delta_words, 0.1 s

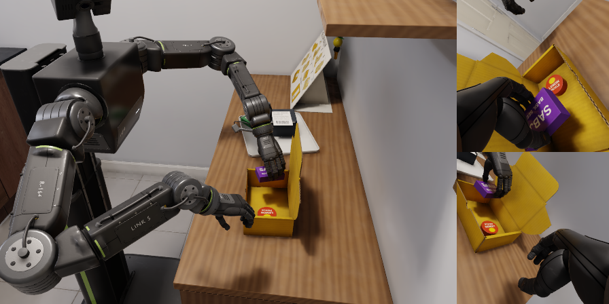R 5 639 635, 16 99 7, 91 -17 38, 30, tips 12 18 104, 17 60 105, 3 61 105, -10 61 102, -23 62 92. L 116 687 902, 20 98 4, -18 -1 98, 47, tips 12 -9 104, 18 -68 105, 3 -68 106, -11 -67 102, -24 -63 91. Base. Camera 801, -1 56 83, 100 2 0

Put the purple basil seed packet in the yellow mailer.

R right 0 open 1t500500500i500500500m500500500r500499500l500500500 L down 1 near 11 tipaway 0 close 15t501476495i499515498m500508499r500503500l500500500
